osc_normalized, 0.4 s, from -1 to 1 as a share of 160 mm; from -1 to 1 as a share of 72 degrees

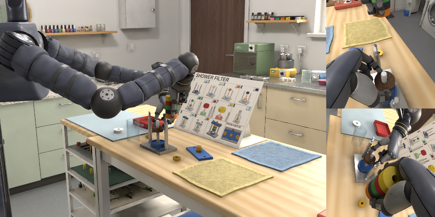R 580 -147 1042, -14 1 -99, 10 99 0, 35, tips 16 21 124, 25 71 125, 6 71 125, -10 43 56, -22 42 51. L 557 5 948, -47 -24 -85, -45 89 0, 24, tips 14 -20 124, 15 -74 125, 6 -44 67, -10 -40 59, -22 -41 54. Base. Camera 290 -1450 1370, 19 96 -23, 98 -20 -2

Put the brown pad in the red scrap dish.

[0.000, 0.000, 0.000, 0.000, 0.000, 0.000, 0.57, 0.000, 0.000, 0.000, -0.005, -0.008, -0.007, 0.000, 0.000, 0.000, 0.000, 0.000, 0.000, 0.000, 0.000, 0.000, 0.005, 0.011, 0.407, 0.001, -0.001, 0.004, 0.81, 0.000, 0.000, 0.000, 0.000, 0.000, 0.000, 0.000, 0.000, -0.012, 0.000, -0.006, -0.008, -0.001, -0.004, -0.009, 0.000, 0.000, 0.000]
